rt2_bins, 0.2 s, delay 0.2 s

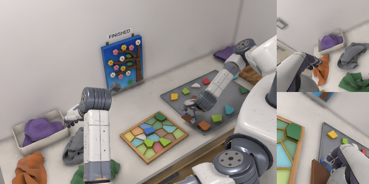R 424 -235 68, 0 0 -100, 81 -58 1, 34, tips 15 12 124, 15 76 125, 6 45 63, -10 43 56, -22 42 51. L 564 284 358, 0 0 -100, -100 0 0, 96, tips 15 12 123, 21 -106 124, 4 -106 125, -12 -107 122, -28 -104 102. Base. Camera 13 650 1028, 49 -59 -63, -79 -61 -5

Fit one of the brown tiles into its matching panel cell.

0 135 162 126 127 129 150 205 128 128 128 128 128 128 128 128 128 128 128 128 128 128 128 128 128 128 128 128 128 0 128 128 128 128 128 128 128 128 128 128 128 128 128 128 128 128 128 128
